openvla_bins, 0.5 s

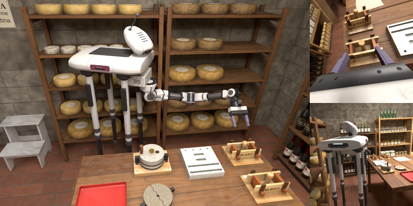R 559 143 1295, 9 93 -35, -99 5 -12, 80. Base. Camera 951, 1 -87 -50

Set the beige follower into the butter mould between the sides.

done
